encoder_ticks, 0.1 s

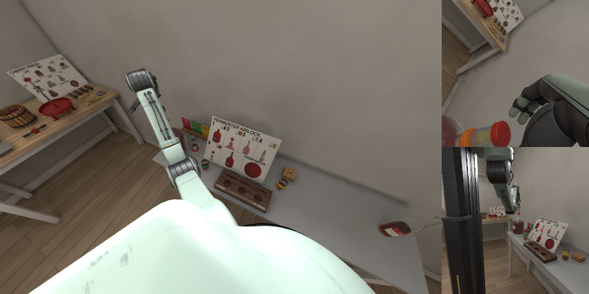R joints -81 51 86 -8 -90 -25, 226 744 400, 38 13 -91, -10 99 10, 52, tips 19 21 149, 31 92 150, 9 92 150, -13 49 79. Torso joints 648. Camera 77 59 861, 39 48 -79, 78 -63 0
1121,2632,3031,1959,1021,1767,52,19,21,149,31,92,150,9,92,150,-13,49,79,648

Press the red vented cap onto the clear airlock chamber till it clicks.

1119,2633,3083,1957,982,1762,55,19,20,149,31,93,150,9,93,150,-13,49,80,648
